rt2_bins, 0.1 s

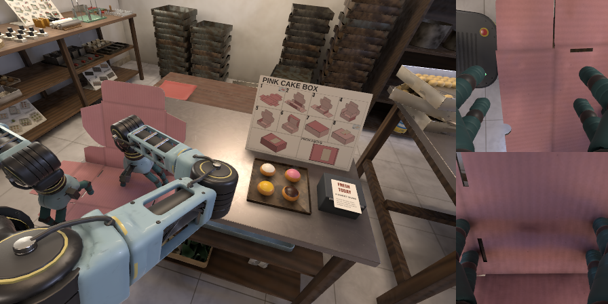R 454 -63 865, 5 1 -100, -12 99 0, 112, tips 19 -67 130, 19 66 131, -19 66 131, -19 -66 131. L 290 52 900, 17 18 -97, 98 8 19, 90, tips 19 53 131, 19 -53 131, -19 -53 131, -19 53 131. Base. Camera 44 -416 1447, 74 15 -66, 26 -96 8

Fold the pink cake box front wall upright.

0 130 128 128 128 128 125 21 128 128 128 128 128 128 128 128 128 128 128 128 128 128 128 128 128 128 50 128 128 128 128 128 128 128 128 128 128 128 128 128 128 128
